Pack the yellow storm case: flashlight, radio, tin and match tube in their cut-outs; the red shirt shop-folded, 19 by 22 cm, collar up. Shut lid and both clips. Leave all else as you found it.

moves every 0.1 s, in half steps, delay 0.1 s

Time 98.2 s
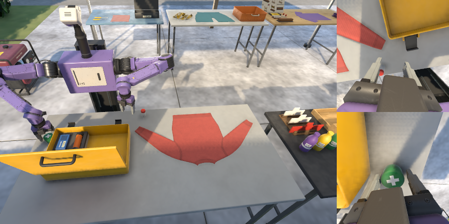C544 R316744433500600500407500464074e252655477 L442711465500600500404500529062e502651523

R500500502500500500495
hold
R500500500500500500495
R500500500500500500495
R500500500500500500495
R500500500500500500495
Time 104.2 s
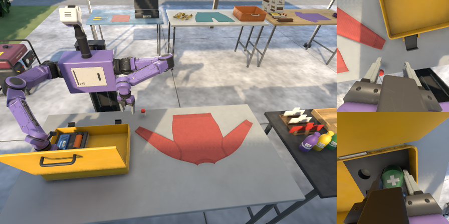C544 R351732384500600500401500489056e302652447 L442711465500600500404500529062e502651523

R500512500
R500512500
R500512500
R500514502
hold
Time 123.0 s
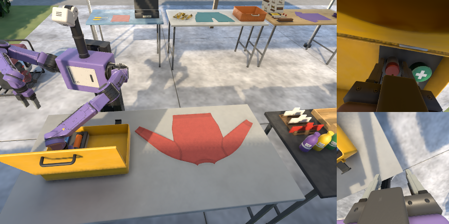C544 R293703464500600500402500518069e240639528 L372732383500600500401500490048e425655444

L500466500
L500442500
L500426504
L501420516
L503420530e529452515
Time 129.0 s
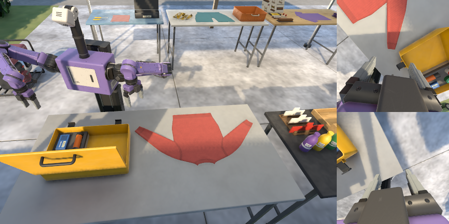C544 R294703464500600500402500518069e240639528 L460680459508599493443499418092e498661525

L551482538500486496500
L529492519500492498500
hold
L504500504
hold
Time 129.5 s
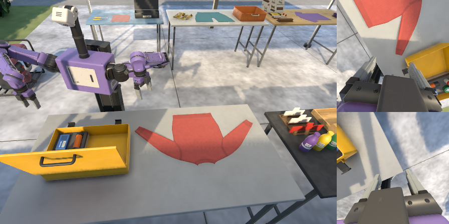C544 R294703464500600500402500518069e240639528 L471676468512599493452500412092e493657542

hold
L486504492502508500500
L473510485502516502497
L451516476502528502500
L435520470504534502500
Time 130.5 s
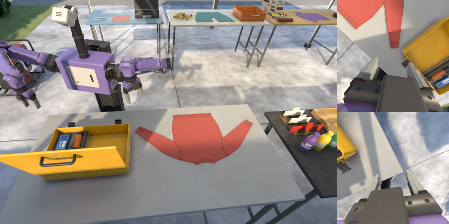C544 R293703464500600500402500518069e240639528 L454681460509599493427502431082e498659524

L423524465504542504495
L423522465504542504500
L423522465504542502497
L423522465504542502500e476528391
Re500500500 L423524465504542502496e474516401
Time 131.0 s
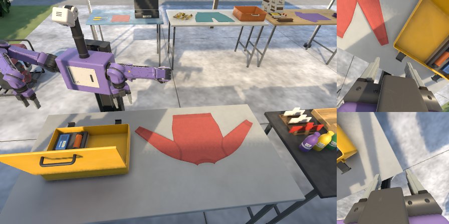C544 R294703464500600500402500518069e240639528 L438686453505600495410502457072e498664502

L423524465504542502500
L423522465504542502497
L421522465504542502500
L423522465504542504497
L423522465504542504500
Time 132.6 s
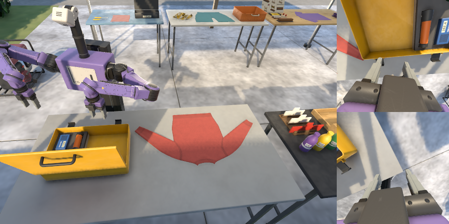C544 R293703464500600500402500518069e240639528 L406696438500600500402500517059e480670466

B500500501
B500500505
B500500512
B500500519
B500500525
B500500531
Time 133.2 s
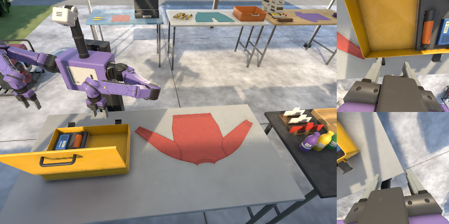C544 R296703462500600500401500515069e240639524 L408696439500600500401500514059e482670469

B500500537
R502500500 B500500543
B500500548
L502500500 B500500554
B500500559
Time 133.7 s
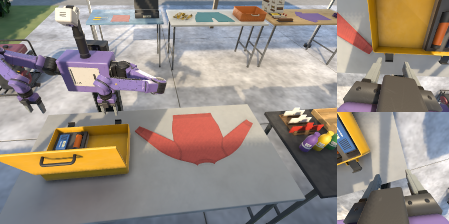C544 R306703454500600500400500503069e244639507 L421696445500600500400500503059e491670485

B500500564
B500500567
R502500498 L500500502 B500500571
B500500575
B500500579
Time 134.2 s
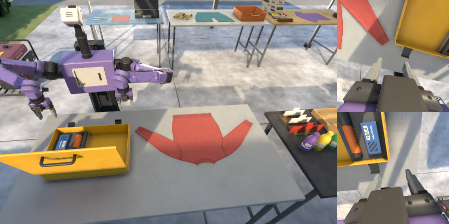C544 R331703441500600500402500479069e256639479 L444696460500600500402500478059e501670515

L502500502 B500500582
B500500585
B500500587
B500500588
B500500589
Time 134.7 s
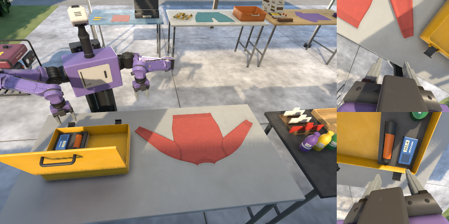C544 R359704434500600500411500454069e281639449 L463696483500600500412500453059e504670555

B500500591
B500500591
B500500591
B500500590
B500500589
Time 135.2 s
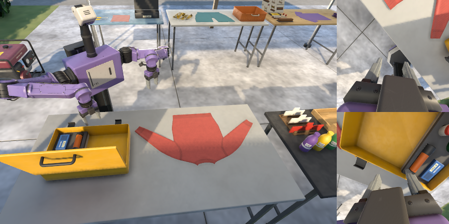C544 R398703437500600500433500426069e316639425 L478696520500600500434500425059e494670597

B500500587
B500500585
B500500583
B500500580
B500500576
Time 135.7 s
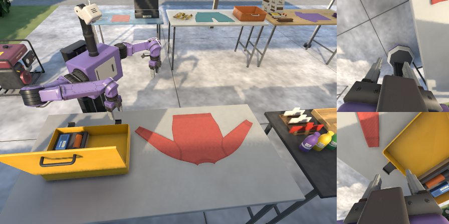C544 R429703451500600500459500409069e355639415 L480696554500600500460500408059e471670633

B500500572
B500500568
B500500565
L500500498 B500500560
R498498500 B500500555
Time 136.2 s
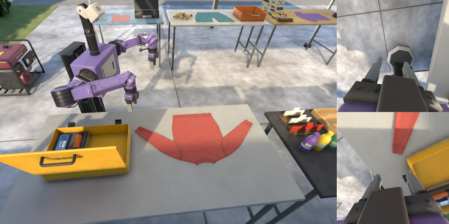C544 R449703468500600500482500402069e388639415 L475696580500600500482500402059e445670656

B500500549
R498500498 B500500543
B500500538
B500500532
B500500526
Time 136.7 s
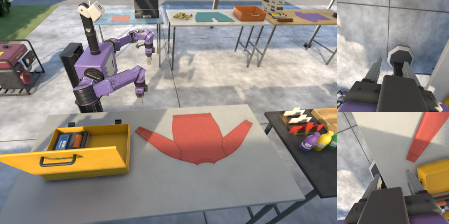C544 R462703485500600500501500400069e409639420 L466696600500600500502500400059e425670667

B500500519
L500498498 B500500513
R498500498 B500500507
hold
L502500498
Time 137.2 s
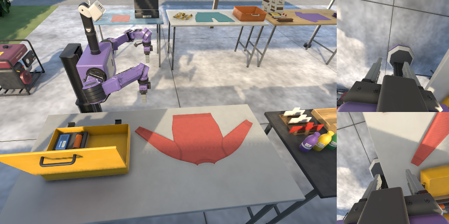C544 R466703491500600500507500400069e417639423 L462696606500600500508500400059e417670670

hold
hold
hold
hold
B502500500
B506500500
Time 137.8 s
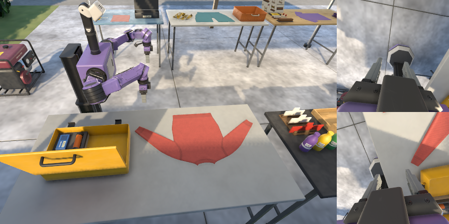C544 R466703491500600500507500400069e417639423 L462696606500600500508500400059e417670670

B513500501
B520500501
B527500501
B534500502
B540500502
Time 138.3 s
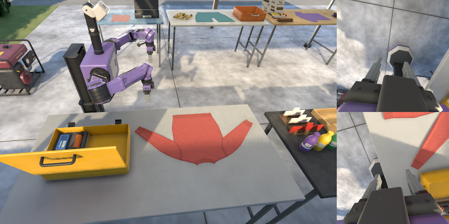C544 R471703491500600500508500400069e425639423 L468696606500600500508500400059e425670671

B545500502
B550500502
B556500503
B561500503
B565500503
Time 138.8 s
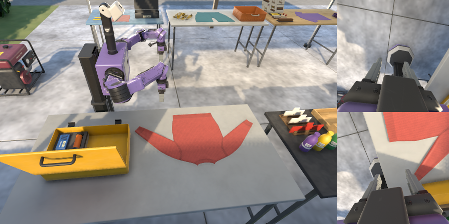C544 R494703494500600500508500400069e450639426 L490696608500600500509500400059e448670673

B568500503
B571500503
B573500504
B575500504
B577501504
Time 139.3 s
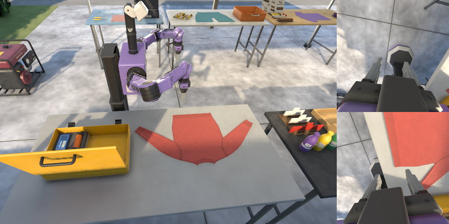C544 R529703498500600500509500400069e486639429 L524696612500600500510500400059e482670677

B578500503
B577500502
B576500502
B575501504
B573500503
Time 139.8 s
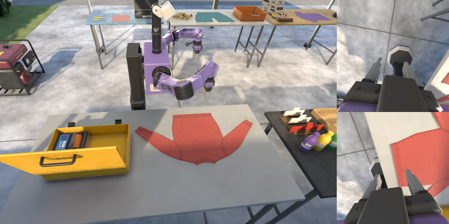C544 R574704503500600500511500401069e527639434 L567696618500600500511500401059e520670681

B571500502
B568500502
B564501504
B560500503
B555500502
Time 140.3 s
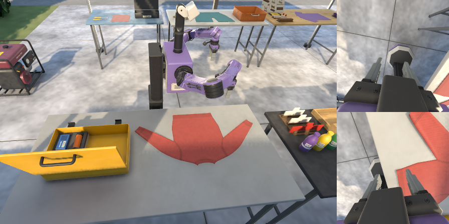C544 R610704508500600500512500401069e565639438 L602696623500600500512500401059e554670685

B550500501
B545500502
B539500502
B533500501
B526500502
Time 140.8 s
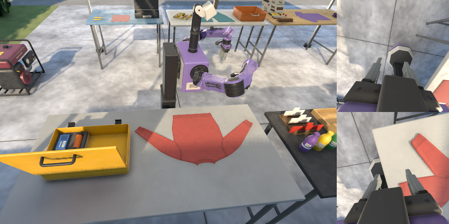C544 R636704512500600500512500401069e590639442 L627696626500600500513500401059e578670689

B520500501
B513500501
hold
B501500497
B500500492
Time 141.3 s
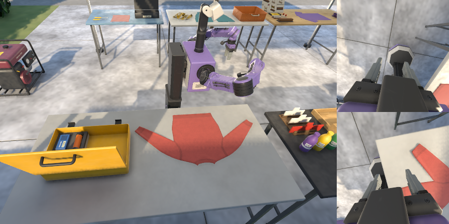C544 R645704513500600500513500401069e600639443 L636696628500600500513500401059e587670690

B500500484
B500500477
B500500470
R498500498 L500500498 B500500463
B500500457
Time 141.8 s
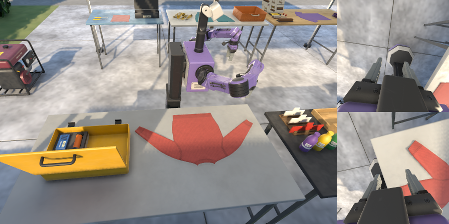C544 R642703508500600500507500400069e593639440 L639696622500600500507500400059e595670687

R498500498 B500500451
R500500498 L500500498 B500500446
B500500440
B500500435
L500498498 B500500430
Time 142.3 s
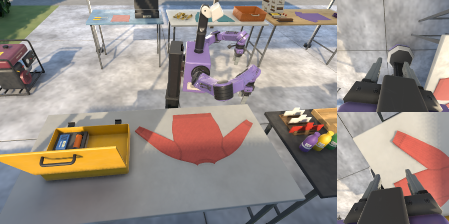C544 R630703491500600500489500401069e570639433 L649696604500600500489500401059e617670676

B500500426
B500500422
B500500419
R498500500 B500500416
B500500413
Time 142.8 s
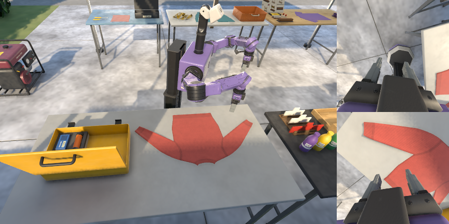C544 R609703471500600500463500407069e535639431 L657696575500600500463500407059e645670653

B500500412
B500500411
B500500410
B500500410
B500500411
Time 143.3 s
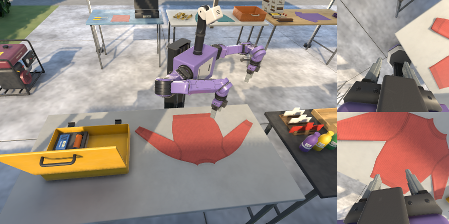C544 R577704456500600500436500424069e495639441 L655696540500600500436500423059e669670617

B500500412
B500500414
B500500416
B500500419
B500500422
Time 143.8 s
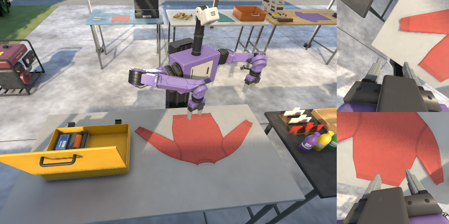C544 R546704451500600500417500445069e460639463 L645696510500600500417500444059e680670577

B500500427
B500500431
B500500436
B500500441
B500500447
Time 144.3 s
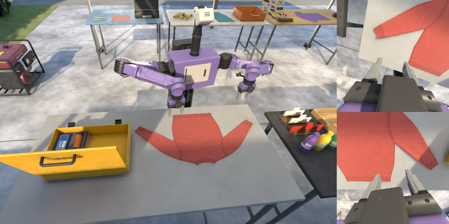C544 R515704456500600500404500471069e438639488 L626696483500600500405500470059e679670542

B500500453
L502500502 B500500459
R502500500 B500500465
B500500472
B500500479
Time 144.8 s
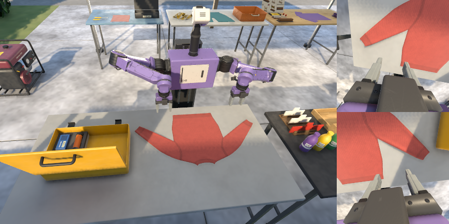C544 R498704462500600500401500487069e427639507 L612696471500600500401500486059e675670520

B500500486
R502498498 L502500500 B500500493
hold
hold
hold
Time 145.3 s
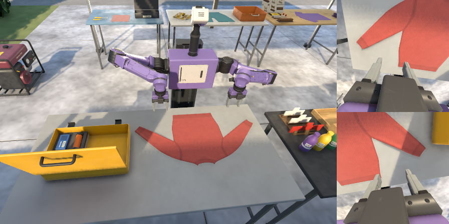C544 R494703464500600500400500492069e425639512 L608696469500600500400500491059e673670514

hold
R486508498500508500497 L512500504500502500500
R472518493500516500495 L526502511500504500496
R454530490500528500494 L543502520500508500500
R442538486500536500500e469554523 L555504524500510500497
